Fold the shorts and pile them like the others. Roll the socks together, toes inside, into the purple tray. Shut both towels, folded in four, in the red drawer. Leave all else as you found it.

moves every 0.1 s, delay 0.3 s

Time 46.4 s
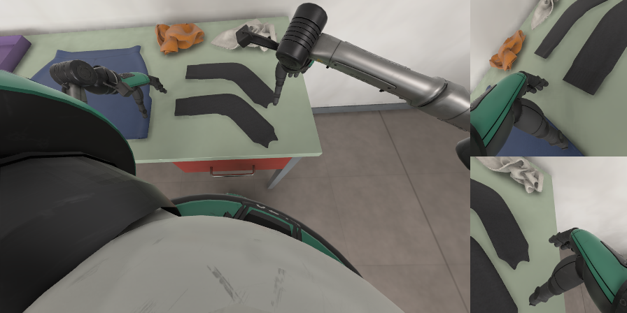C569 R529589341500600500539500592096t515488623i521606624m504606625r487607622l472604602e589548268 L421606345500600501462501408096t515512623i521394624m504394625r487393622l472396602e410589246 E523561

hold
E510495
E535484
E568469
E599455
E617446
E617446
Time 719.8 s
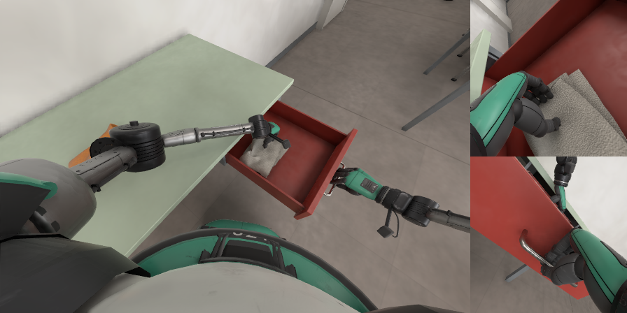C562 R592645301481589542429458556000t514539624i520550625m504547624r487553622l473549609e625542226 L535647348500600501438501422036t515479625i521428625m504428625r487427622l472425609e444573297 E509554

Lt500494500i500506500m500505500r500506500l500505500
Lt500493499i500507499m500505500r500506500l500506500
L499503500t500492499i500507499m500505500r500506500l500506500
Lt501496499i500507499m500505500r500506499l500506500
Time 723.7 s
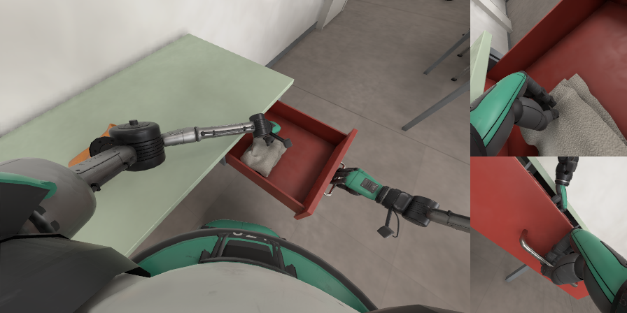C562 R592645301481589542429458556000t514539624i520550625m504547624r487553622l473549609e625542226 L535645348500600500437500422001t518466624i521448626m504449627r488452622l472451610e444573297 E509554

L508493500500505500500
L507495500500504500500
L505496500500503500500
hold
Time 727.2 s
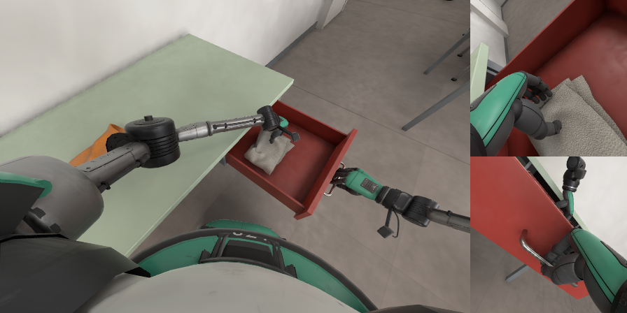C562 R592645301481589542429458556000t514539624i520550626m504547624r487553622l473549609e625542226 L543643353500600500434500425047t515485624i521422625m504422625r487422622l473420609e454570298 E509554

hold
hold
hold
L500494500
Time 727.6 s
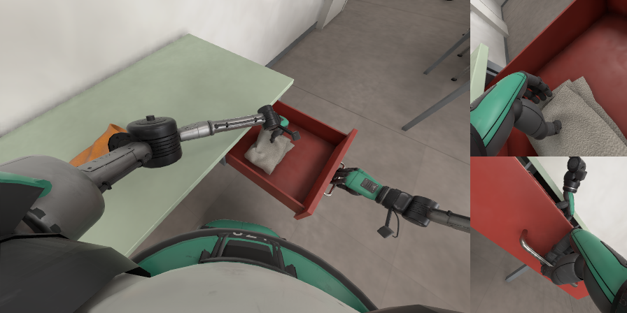C562 R592645301481589542429458556000t514539624i520550626m504547624r487553622l473549609e625542226 L543644353500600500434500425047t515484624i521422625m504422625r487422622l473420609e455570298 E509554

L501488500
Rl501500500 L501481500
L502477500e493490507
L502475500e494489508
L502478499e495491506
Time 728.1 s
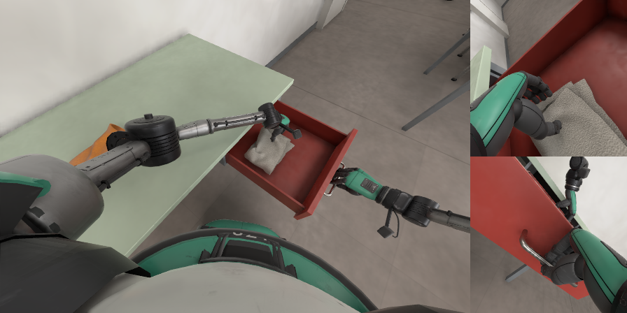C562 R592645300481589542429458556000t514539624i520550626m504547624r487553622l473549609e625542226 L544640353500600500434500425047t515484624i521422625m504422625r487422622l473420609e454570298 E509554

L502482499
L502487500
L501493500
hold
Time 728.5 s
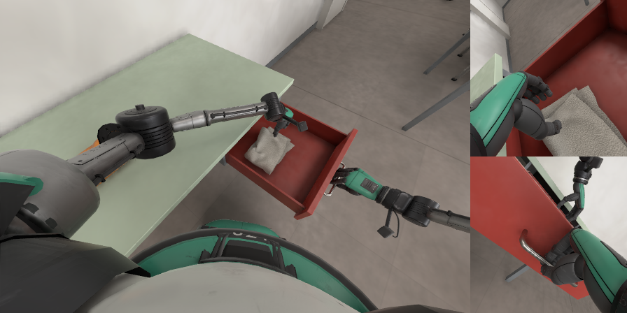C562 R592645300481589542429458556000t514539624i520550626m504547624r487553622l473549609e625542226 L544631353500600500434500425047t515484624i521422625m504422625r487422622l473420609e452566301 E509554

hold
L498501499501500501500t500497500i500502500m500502500r500503499l500502500
L496503498502500502500t500495500i500505500m500504500r500506499l500504500
L493505497504500504500m500504500r500505500l500504500
L491506497505500506500t500496500i500504500m500504500r500505500l500504500
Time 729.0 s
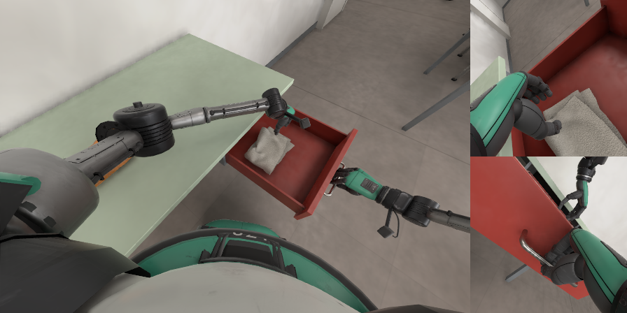C562 R592645300481589542429458556000t514539624i520550626m504547624r487553622l473549609e625542226 L544628353500600500434500425047t515484624i521422625m504422625r487422622l473420609e451565302 E509554

L489507497505500506500t500497500i500504500m500504500r500505500l500504500
L489507497505500506500t500497500i500504500m500504500r500505500l500504500
L489508497506499507500t500497500i500504500m500504500r500505500l500505500
L490507496506499507500t500496500i500504500m500504500r500505500l500505500
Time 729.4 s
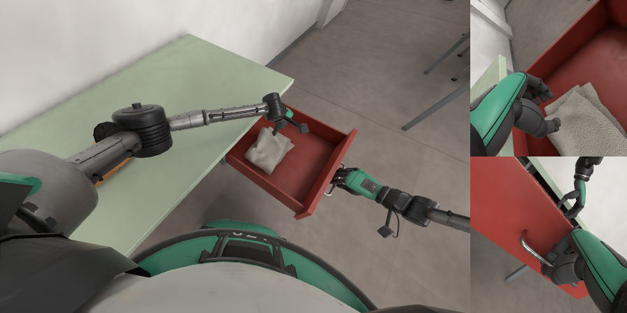C562 R592645300481589542429458556000t514539624i520550626m504547624r487553622l473549609e625542226 L542630352496600504434500425038t515480624i521427625m504426625r488427622l473424609e450565301 E509554

L490508496505500507500i500504500m500504500r500505500l500505500
L490507496505500507500t500496500i500504500m500504500r500505500l500505500
L490507496505500506500t500496500i500504500m500504500r500505500l500505500
L491506497505500505500t500496500i500504500m500504500r500505500l500505500
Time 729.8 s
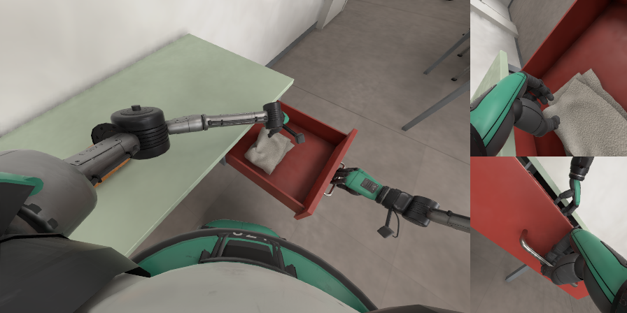C562 R592645300481589542429458556000t514539624i520550626m504547624r487553622l473549609e625542226 L537633351486598512434500424030t515476624i521432625m504431625r488434621l473430609e448566301 E509554

L493505498504500504500t500496500i500504500m500504500r500505500l500505500
L495504498503500503500t500496500i500505500m500504500r500505500l500505500
Lt500496500i500505500m500504500r500505500l500505500
Lt500496500i500505500m500504500r500505500l500505500
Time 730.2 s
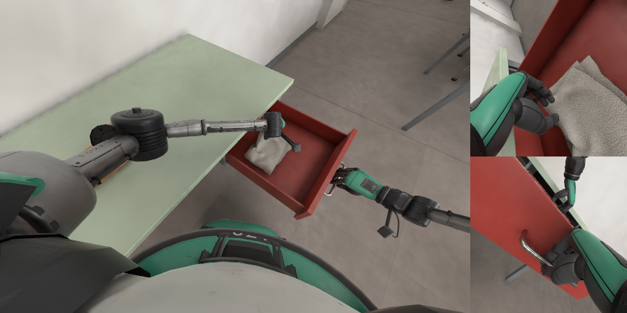C562 R592645300481589542429458556000t514539624i520550626m504547624r487553622l473549609e625542226 L532636350477595520435500424019t515471624i521438625m504437625r488441622l473437609e447568300 E509554

Lt500496500i500505500m500504500l500505500
Lt500496500i500505500m500504500l500504500
Lt500496500i500505500m500504500
L500501501t500495500i500503500m500504500
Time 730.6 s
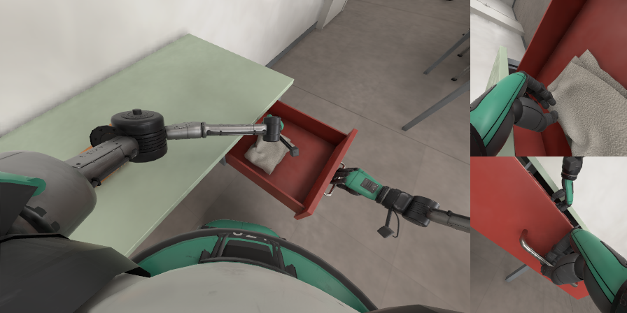C562 R592645300481589542429458556000t514539624i520550626m504547624r487553622l473549609e625541226 L531637350474594523435501424010t515467624i521443625m504442625r487446622l473442609e447568300 E509554

L498505502t499495500m500504500
L496510503t499495500
L495512504t501488496i499507497m500503499
L495512504t503479490i499512494m500505497
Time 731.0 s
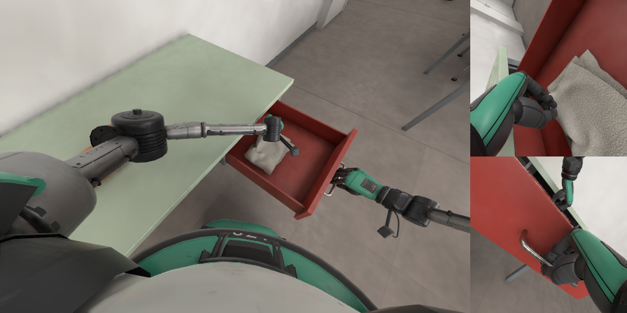C562 R592645300481589542429458556000t514539624i520550626m504547624r487553622l473549609e625541226 L531637350474594523435500424000t516462624i521449626m504447625r487449622l473447609e447568300 E509554

L495512503t502487494i499508496m500503498e501500499
L495511503t501494498i500506498m500501499e501500500
L497506502t502490497i499511496m500502499r500504500l500504500
Lt504475488i498520492m500507497
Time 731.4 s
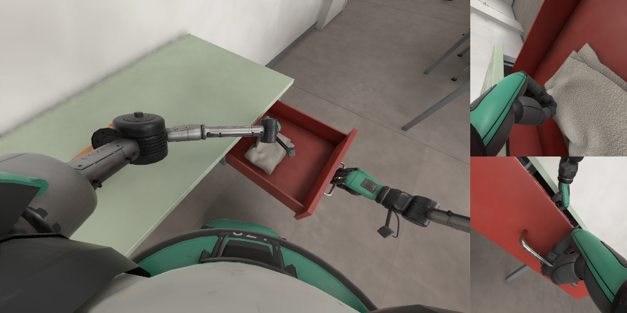C562 R592645300481589542429458556000t514539624i520550626m504547624r487553622l473549609e625541226 L529642351474594523435500424000t515457624i521449626m504450625r487449622l473447609e447569299 E509554

Lt507461476i496527486m501511494
Lt507462475
Lt508464476
Lt508466477m501511494
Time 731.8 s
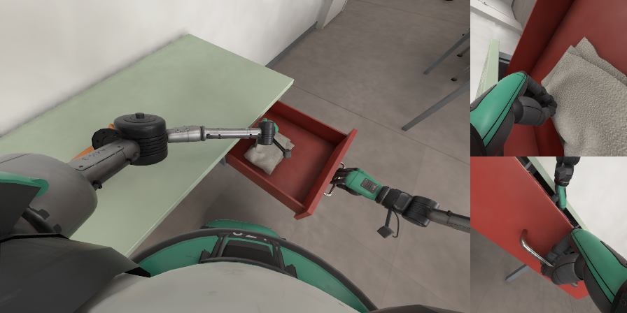C562 R592645301481589542429458556000t514539624i520550626m504547624r487553622l473549609e625542226 L528645352474594523434500424000t514457624i521449626m504450624r487451622l472449610e447570299 E509554

Lt507467478
Lt508467478
hold
L501500501
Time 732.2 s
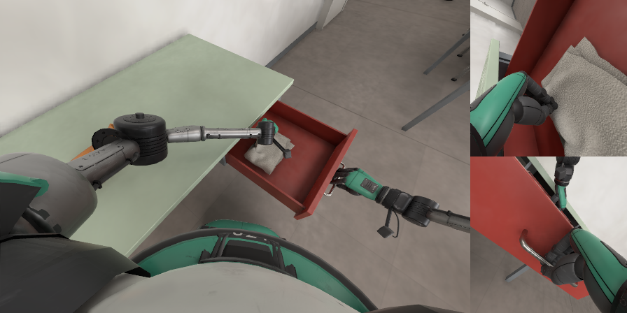C562 R592645301481589542429458556000t514539624i520550626m504547624r487553622l473549609e625542226 L528645352474594523435500424000t513451621i522453625m503450624r487453622l473451609e447570299 E509554

L503500501t508469480
L506500501
L508500501
L510500501
L511500501t508469479
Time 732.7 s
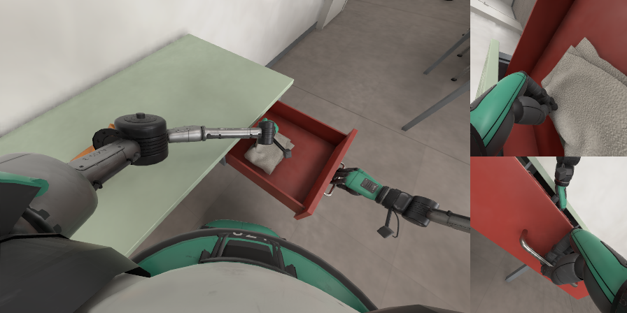C562 R592645301481589542429458556000t514539624i520550626m504547624r487553622l473549609e625542226 L528645352474594523435500424000t513449620i522454624m502451624r487453622l473451609e448570299 E509554

L512500501
L511501501
L511501501
L510500501
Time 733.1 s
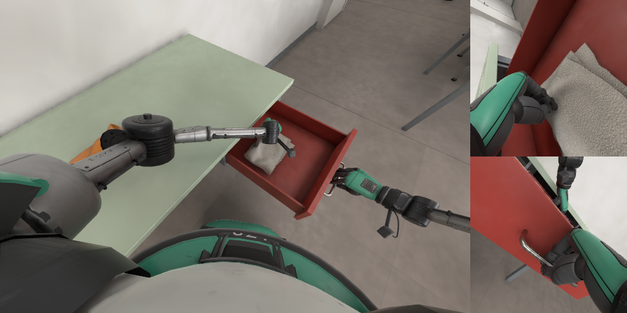C562 R592645301481589542429458556000t514539624i520550626m504547624r487553622l473549609e625542226 L531645353474594523435500424000t513448621i522454624m502451624r487453622l473451609e452570298 E509554

Rl499500500 L509500501
L506500501
L504500500
hold
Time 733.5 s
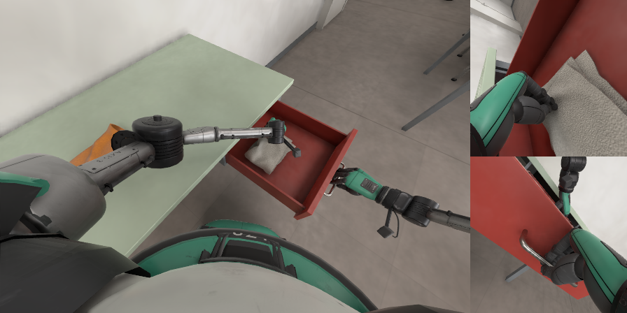C562 R592645301481589542429458556000t514539624i520550625m504547624r487553622l473549609e625542226 L536645353474594522435500424000t513448621i522454624m502451624r487453622l473451609e457570297 E509554

hold
hold
hold
hold
